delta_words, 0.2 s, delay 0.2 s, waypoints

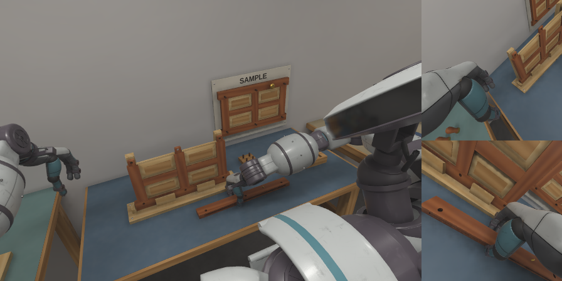R 48 790 823, 0 100 0, -38 0 92, 39, tips 21 27 153, 34 87 154, 9 87 154. L -515 475 619, 0 100 0, 8 0 -100, 58, tips 21 -19 153, 33 -97 155, 9 -97 155. Base. Camera 1610, -4 50 87, 100 9 0

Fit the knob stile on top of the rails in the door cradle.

R up 40 away 1 tipaway 0 close 15t503529492i498484496m499485495 L right 0 tipaway 0 open 1t500500500i500500500m500500500 B500500500
